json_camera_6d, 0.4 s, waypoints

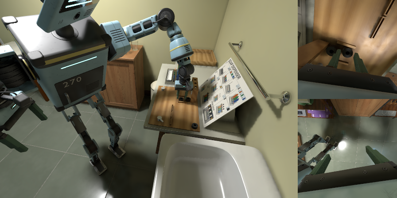R -369 103 445, 17 74 65, 8 64 -76, 110. L 228 -14 972, 1 77 64, -99 -6 9, 41. Base. Camera 657, -1 -77 -64
{"right": {"position": [-0.369, 0.103, 0.445], "rotation": [0.982, -0.182, -0.050, 0.081, 0.644, -0.761], "gripper": 0.110}, "left": {"position": [0.228, -0.014, 0.972], "rotation": [-0.110, 0.640, -0.760, -0.994, -0.062, 0.091], "gripper": 0.041}, "base": [0.000, 0.000, 0.000]}

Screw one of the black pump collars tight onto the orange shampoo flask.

{"right": {"position": [-0.369, 0.103, 0.445], "rotation": [0.982, -0.182, -0.049, 0.081, 0.644, -0.761], "gripper": 0.110}, "left": {"position": [0.227, 0.000, 0.983], "rotation": [-0.111, 0.640, -0.760, -0.994, -0.062, 0.092], "gripper": 0.041}, "base": [0.000, 0.000, 0.000]}
